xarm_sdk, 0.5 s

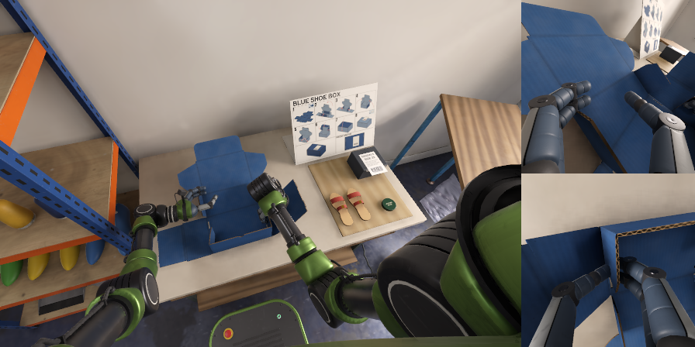R 455 -155 57, -1 20 -98, 3 98 20, 0, tips 0 -3 141, 12 10 146, -12 10 146. L 604 50 89, 54 -76 -35, -75 -63 21, 47, tips 0 32 146, 12 -32 146, -12 -32 147. Base. Head -16 56. Camera 100 -19 927, 54 -16 -83, -28 -96 0
right.set_servo_cartesian([455.3, -155.1, 57.0, 168.7, -0.9, 178.5])
right.set_gripper_position(0)
right.move_thumb(0.0, -2.8, 141.0)
right.move_index(11.5, 9.9, 145.8)
right.move_middle(-11.5, 10.3, 145.8)
left.set_servo_cartesian([603.6, 50.2, 89.2, 148.6, -66.0, -20.9])
left.set_gripper_position(319)
left.move_thumb(0.0, 32.3, 145.8)
left.move_index(11.5, -32.1, 146.4)
left.move_middle(-11.5, -32.0, 146.6)
base.move(0.0, 0.0, 0.0)
head.move(-16.1, 56.0)

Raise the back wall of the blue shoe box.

right.set_servo_cartesian([451.1, -155.2, 47.4, 168.9, -1.5, 178.5])
right.move_thumb(0.0, 13.5, 132.0)
right.move_index(11.5, -10.7, 136.7)
right.move_middle(-11.5, -10.3, 136.4)
left.set_servo_cartesian([556.6, 50.3, 106.3, 173.4, -76.5, -56.5])
left.set_gripper_position(229)
left.move_thumb(0.0, 29.6, 145.2)
left.move_index(11.5, -28.6, 146.8)
left.move_middle(-11.5, -28.4, 147.1)
base.move(-0.1, 0.0, 0.0)
head.move(-16.0, 56.0)
